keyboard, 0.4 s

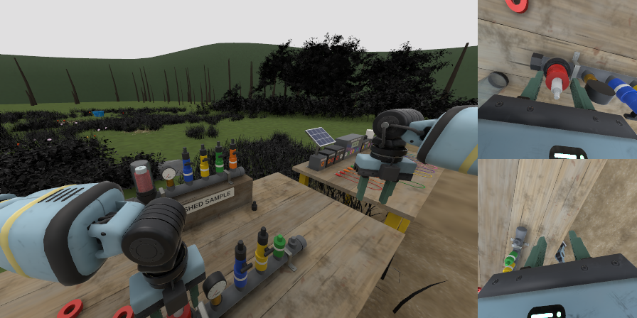R 382 272 385, 1 100 0, 95 -1 -32, 45. L -120 393 181, 0 100 0, 82 0 57, 54. Base. Camera 501, 0 37 93, 100 0 0

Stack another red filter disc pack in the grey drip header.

L> a45 r7 w31
